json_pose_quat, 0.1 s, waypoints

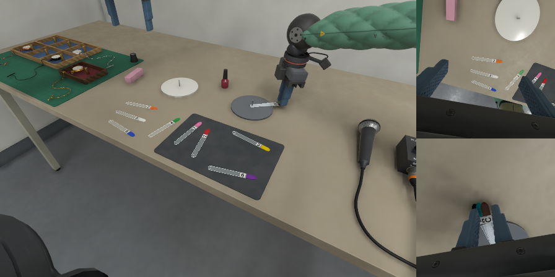R 806 65 828, -2 4 -100, -89 -46 0, 20. L 683 519 1039, 0 0 -100, 0 -100 0, 110. Camera 138 38 1225, 67 30 -68, 40 -91 0
{"right": {"position": [0.806, 0.065, 0.828], "rotation": [0.012, -0.855, 0.518, 0.022], "gripper": 0.020}, "left": {"position": [0.683, 0.519, 1.039], "rotation": [0.001, 1.000, 0.000, -0.001], "gripper": 0.110}}

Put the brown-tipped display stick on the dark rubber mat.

{"right": {"position": [0.806, 0.064, 0.820], "rotation": [0.011, -0.855, 0.518, 0.017]}, "left": {"position": [0.683, 0.518, 1.040], "rotation": [0.000, 1.000, 0.000, 0.000]}}
